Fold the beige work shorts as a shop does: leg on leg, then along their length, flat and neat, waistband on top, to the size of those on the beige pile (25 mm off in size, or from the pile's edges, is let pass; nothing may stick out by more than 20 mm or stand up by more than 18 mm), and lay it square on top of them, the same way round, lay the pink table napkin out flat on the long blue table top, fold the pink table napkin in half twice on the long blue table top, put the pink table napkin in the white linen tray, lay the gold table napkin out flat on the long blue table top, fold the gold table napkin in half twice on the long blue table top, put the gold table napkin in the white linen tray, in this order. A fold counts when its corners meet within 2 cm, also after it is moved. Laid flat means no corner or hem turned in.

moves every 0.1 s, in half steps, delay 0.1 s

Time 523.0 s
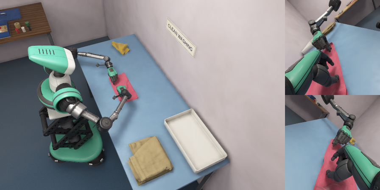C551 R454873561487595528460469587020t515522624i515571625m506543575r490541565l478539559e438830453 L437873594513595472460530586020t515477625i515429626m507456574r490460566l479461560e342829645

hold
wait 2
R502500494 L498500504
R503502490 L495502508
R505502488 L493502512
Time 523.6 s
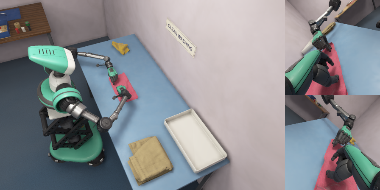C551 R454874560487595528460469587020t515522624i515571625m506543575r490541565l478539559e437831453 L437873594513595472460530586020t515477625i515429626m507456574r490460566l479461560e342830645

R505502488 L493502510
R505502488 L495504510
R503502488 L495504512t500502500
R503502488 L493504512
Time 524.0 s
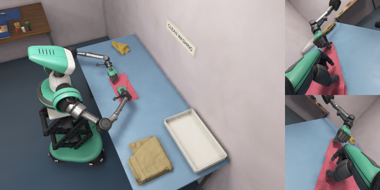C551 R455874558487595528460469587019t515523624i515571625m506543575r490541565l478539559e437830451 L436874596513595472460530586018t515476624i515429626m507456574r490460566l479461560e341829645

R505500488 L493502512
R505500488t501496501 L495502512t500506501
R505500488 L495502514t500507501
R505502488 L495500512t500508501
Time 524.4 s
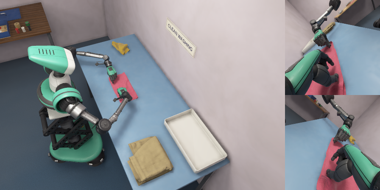C551 R456874555487595528460469587018t515524624i515571625m506543575r490541565l478539559e436830449 L434874599513595472460530586016t515474624i515429626m507456574r490460566l479461560e339829645

R505502488t500496501 L495502512t500509501
R503502488 L495502512
R503502488t500494500 L493502514t499510501
R503502488 L493502514t499511502
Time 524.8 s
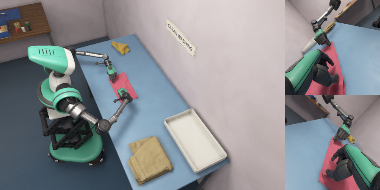C551 R457874553487595528460469587018t516525624i515571625m506543575r490541565l478539559e436830448 L433874601513595472460531586016t515474624i515429626m507456574r490460566l479461560e338829646

R505502488t499493500 L495502514
R505500488t499491501 L495502514500500500500t499511502
R505502488 L493504514t499512501
R505502488t499492501 L493504514
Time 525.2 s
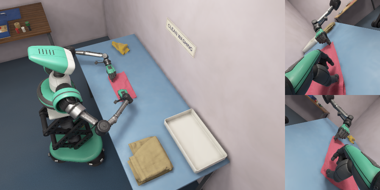C551 R457874551487595528460469587018t515525624i515571625m506543575r490541565l478539559e435829446 L432874603513595472460531586018t515475624i515429626m507456574r490460566l479461560e337828646

R505502488 L495504514
R505502488 L495504514
R505502488 L493502514
R505502488t500494501 L493502514t500511501
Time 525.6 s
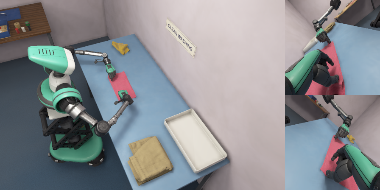C551 R458874548487595528460469587021t515522624i515571625m506543575r490541566l478539559e434829444 L431874606513595472460531586019t515477625i515429626m507456574r490460566l479461560e336828646

R503500490 L495504512t500510500
R502502494t500496501 L497504508
R502502498t500497501 Lt501506500
Rt500498501
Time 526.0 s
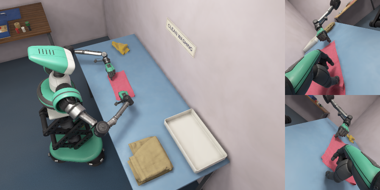C551 R459874546487595528460469587023t515519625i515571625m506543575r490541565l478539559e434829443 L430873608513595472460531586023t514481625i515429626m507456574r490460566l479461560e335827647

Lt501504501
R500502500t500498500 Lt501503501
R500496500 L500500500t501502501
R502490498t500499500 L500492498500500502500
R504478496498498498500 L502482500502500502500t501501500
R503468492t500503499 L502472500504500502500t501498500
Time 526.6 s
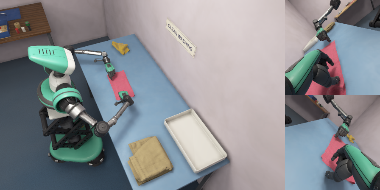C551 R459873545487595527460470587023t515519625i515571625m506543575r490541565l478539559e434828443 L430873609512595473460530587025t515482625i515429626m507456574r490460566l479461560e334827647

R503462488494502496500 L498466504506500502500t500496499
R505462486492504497500 L497462510506500504500t500496500
R509468485492504497500 L493466522508500503500
R511474487492504497500 L492472533508500503500
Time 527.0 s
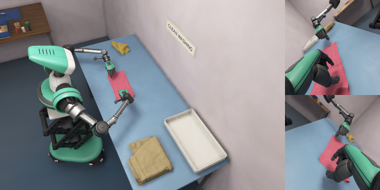C551 R460866543489597524460474588021t515522624i515571625m506543575r490541566l478539559e434825441 L430867610511597477459526588022t516480625i515429626m507456574r490460566l479461560e335824648

R509478487492504497500 L490478537508500503500
R509478487492504497500 L488480537506500504500
R509482485492502499500 L488482539506500504500
R509482485494502498500 L488482539506500504500
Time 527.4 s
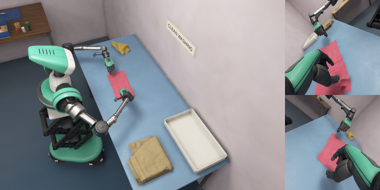C551 R462862540492598519462479590020t515522624i515571625m506543575r490541565l478539559e435822440 L428862616509598482459520589021t516478625i515429626m507456574r490460566l479461560e334821649

R509484487496502498500 L488482539506500504500
R509482487496502498500 L488482539504500504500
R509482487494502498500 L489484541504500504500
R509482487494502496500 L488484539504500502500
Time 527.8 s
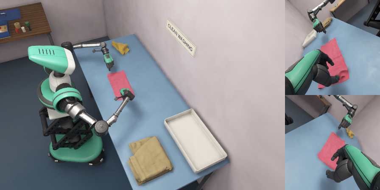C551 R465858537494599515464484592020t515522624i515571625m506543575r490541566l478539559e435820439 L425858626506599486458515590021t516478625i515429626m507456574r490460566l479461560e333819650

R509484487496502496500 L488484539506500502500
R509484487496502498500 L486482539e496484504
R509486487496502498500 L488484535504500502500
R507488490496502498500 L490488531504500502500
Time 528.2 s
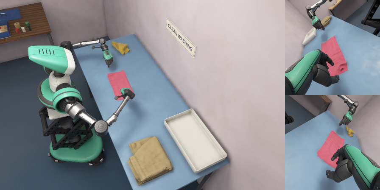C551 R467854534496599511465488593020t515522624i515571625m506543575r490541566l478539559e435818439 L423855634505599489458512590021t516478625i515429626m507456574r490460566l479461560e332816650

R505490492 L494492524
R504492496 L495492516502500502500
R502496498
L500498502
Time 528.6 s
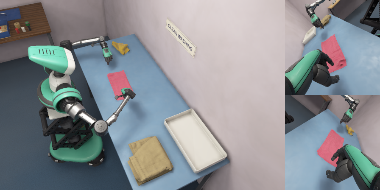C551 R468852532497600509466490593020t515522624i515571625m506543575r490541566l478539559e435817438 L421853640504600491458510590021t516478625i515429626m507456574r490460566l479461560e332815650

hold
hold
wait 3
R496500502 L508500499
R493500508498502498500 L518500499500502502500
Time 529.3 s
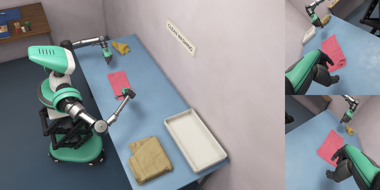C551 R468852532497600509466490593020t515522624i515571625m506543575r490541566l478539559e435817438 L421852640504600492458509590021t516478625i515429626m507456574r490460566l479461560e332815651

R487502515498502496500 L530502500500502504500
R483502519500502494500t500499500i500501500e502494500 L540502499500502506500i500499500
R479504523499500492500 L550504499500504506500
R478504527499502492500i500501500 L556504496501506508500t500501500i500499500
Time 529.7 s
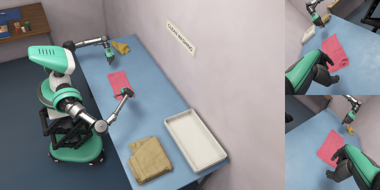C551 R466852535499600508466492594021t515522624i515571625m506543575r490541566l478539559e435816439 L427853640501600491459508591021t516478625i515429626m507456574r490460566l479461560e340817649

R476506532499502492500i500501500 L560506494503506508500
R476506532499502492500t500499500i500501500 L560506492503504508500i500499500
R474508534499500492500 L557508488503504508500
R472508538499500492500t500499500i500501500 L555510482501504508500
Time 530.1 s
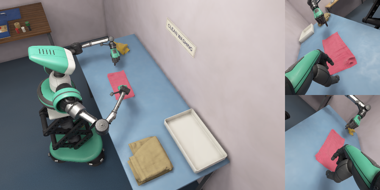C551 R462854540505600508467494594022t515521624i515572625m506543575r490541566l478539559e437817440 L437854639496600492462506592022t515479625i515428626m507456574r490460566l479461560e357817645

R471510542499502490500 L553510477501506508500t500501499
R473512546499502490500t501499500i500501500 L550512473503506510500i500499499
R473514548499502490500 L544512467503506510500i500499500
R473514550499502490500t500499500 L538512461503504508500
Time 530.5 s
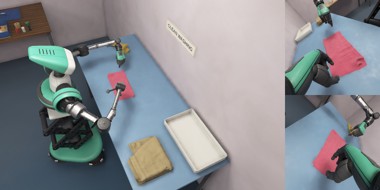C551 R456856549511599507467497594023t515520624i515574625m506543574r490541566l478539559e439819445 L449856635489599492465503594023t515480625i515427626m507456574r490460566l479461560e373815636

R473514550e515506539 L529514458500502504500
R473514552 L525514456
R475516552 L523516454
R475518550 L525518452
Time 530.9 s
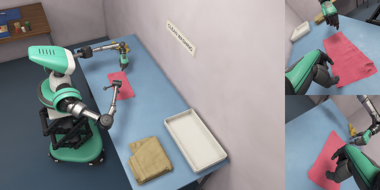C551 R451859561516598506468500595024t515520624i515574625m506543574r490541566l478539559e442821454 L457859626484598494467501594024t515480624i515426626m507456574r490460566l479461560e381814629

R479518549 L527520452
R479520549 L525520452e517502481
R477520548 L525518450
R477520548 L523518450
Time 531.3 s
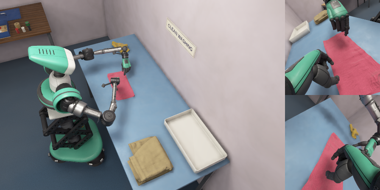C551 R447863570516599506468500595024t515519624i515574625m506543574r490541566l478539559e444824464 L461863617484598494467501594024t515480624i515426626m507456574r490460566l479461560e385816624

R479520547 L523520450
R481520547 L523522452
R485518543 L521518457
R486516537 L518516461
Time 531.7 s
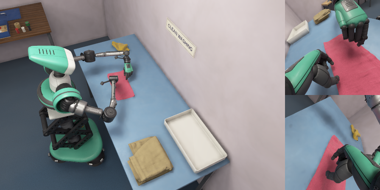C551 R442868581516599506468500595025t515519624i515574625m506543574r490541566l478539559e444827473 L467868606484598494467501595024t515480624i515426626m507456574r490460566l479461560e389817619

R488510529e500500528 L512512471
R491506519 L509508479
R497502510 L505502490
R498502502
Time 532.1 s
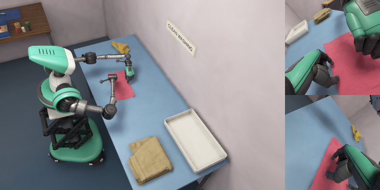C551 R440871588516599506468500595025t515519624i515574625m506543574r490541566l478539559e444828480 L470871599484598494467501594024t515480624i515426626m507456574r490460566l479461560e392818614

hold
hold
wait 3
R500500500 L500502500
R500502498 L500504498
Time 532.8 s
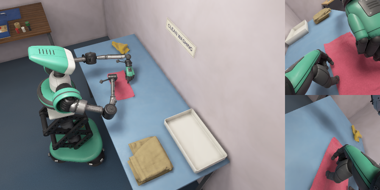C551 R439871588516598506468499595025t515519624i515574625m506543574r490541566l478539559e444828480 L470871599484598494467501594024t515480624i515426626m507456574r490460566l479461560e392818614

R498506498 L500506496
R498508496 L500508496502502500500
R498510496 L500510498
R498510494 L500510496
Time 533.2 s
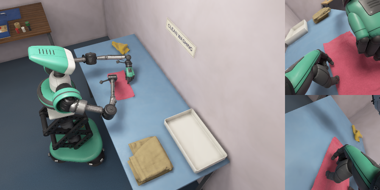C551 R439872588516598506468499595025t515519624i515574625m506543574r490541566l478539559e444828479 L470872598484599494468500595024t515480624i515426626m507456574r490460566l479461560e392818613

R498510496 L500510496
R500508496 L500508496
R500506496 L500506498
R500504498500498498500 L500504500
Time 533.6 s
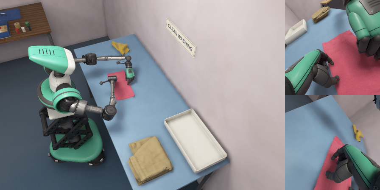C551 R439874587516599506468499595025t515519624i515574625m506543574r490541566l478539559e443829479 L470874598484599494468500595024t515480624i515426626m507456574r490460566l479461560e392819612

L500502500
R500500500500500500500
hold
L500500500
hold
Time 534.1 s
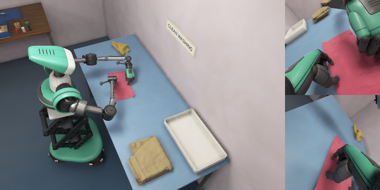C551 R439875587517598506468500595025t515519624i515574625m506543574r490541566l478539559e443830478 L470875598484599494468500595024t515480624i515426626m507456574r490460566l479461560e393819611

hold
hold
R498502500 L500502500
R498506500 L500506500
R500508500 L500508498
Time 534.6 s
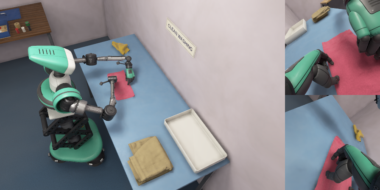C551 R439875587516598506468500595025t515519624i515574625m506543574r490541566l478539559e443830478 L470875598484599494468500595024t515480624i515426626m507456574r490460566l479461560e393819611

R500508500 L500510498
R500508500
R500510500 Li499499500
R502510500 Lt499500501i499498500
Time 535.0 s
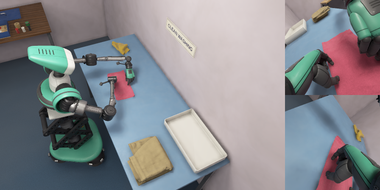C551 R439876587517598506468500595025t514519624i515574625m506543574r490541566l478539559e443830478 L470876597484599494468500595024t515481624i515427625m507456574r490460566l479461560e393819610

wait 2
Rt501500501i500501500 Li500498500
hold
Rt501501501
Lt499499500
Rt502500500
Rt501502500i500498500 Lt500498499i500501500
Rt501505499i500496500m500500499 Lt500494499i500504500r500499499
Rt501510499i501492499m500500497r500500498l501501498 Lt501490498i501508499m500500497r500500497l500500498
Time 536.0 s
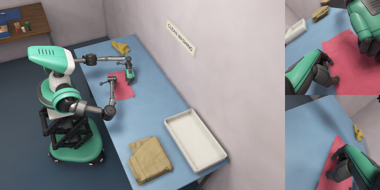C551 R439876587517598506468500595025t514519625i515575625m506543574r490541566l478539559e443830479 L470875597484599495468500595025t515481625i515426625m507456574r490460566l479461560e393819610

R502508500t501514498i501489498r500500497 Lt500488498i501511498
Rt502514497i501488497m500500497l501501497 Lt500488498i501512498m500500497r500500497l501500497
R500508500t502510498i501492498m500500497r500500497 Lm500500497r500500497
Rt501504500i500497500m500500497r500500497l501500498 L498508502m500500497r500500497l501499497
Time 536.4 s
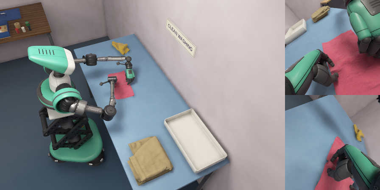C551 R439876587517598506468500595008t514531623i516564623m506543571r490541563l479540557e443830478 L471876597484599495468500595009t516470623i516436624m507456571r490460564l479461557e393819610

Rt501499501i500501501m500500497l500500498 Lt499498500i500501500m500500497r500500497
R500508498t501498501i499502501m500500497r500501497l500500498 Lt499501501i499498501m500500497r500500497l500500498
Rt501498501i499502501l500501498 L500508500t499502501i499497501m500500497r500499498l500499498
Rt501497501i499503501m500501499r500501499l500501499 L500510500t499503501m500500499
